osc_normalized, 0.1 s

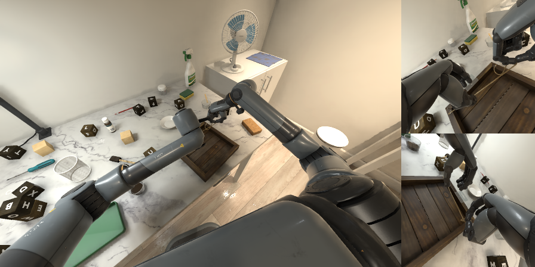R 558 -268 106, -1 0 -100, 59 81 -1, 0, tips 18 38 108, 24 50 109, 6 45 63, -14 43 56. L 542 -135 101, 2 -20 -98, -100 -9 0, 32, tips 17 -23 123, 26 -71 125, 6 -71 125, -15 -71 121. Base. Head -20 50. Camera 123 -27 593, 61 -22 -76, -34 -94 0

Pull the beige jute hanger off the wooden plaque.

[0.000, 0.000, 0.000, 0.000, 0.000, 0.000, 0.99, 0.000, 0.000, 0.000, 0.000, 0.000, 0.000, 0.000, 0.000, 0.000, 0.000, 0.000, 0.000, 0.001, 0.000, -0.026, 0.000, 0.000, 0.000, 0.35, 0.000, 0.000, 0.000, 0.000, 0.000, 0.000, 0.000, 0.000, 0.000, 0.000, 0.019, 0.000, 0.000, 0.000, 0.000, 0.000, 0.000]
